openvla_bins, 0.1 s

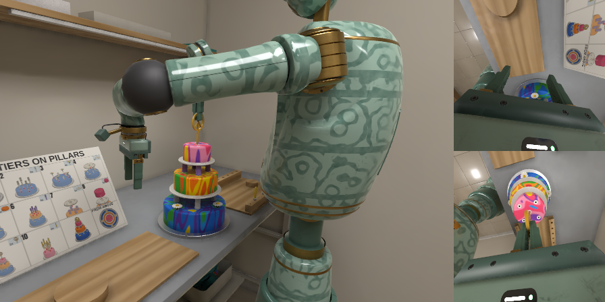R -101 -119 972, -5 97 23, -86 -16 49, 5. L -262 81 781, -7 98 20, -56 -21 80, 76. Base. Camera 1292, 6 -98 -21

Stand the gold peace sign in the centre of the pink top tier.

128 130 128 128 128 128 0 128 128 128 128 128 128 175 128 128 128
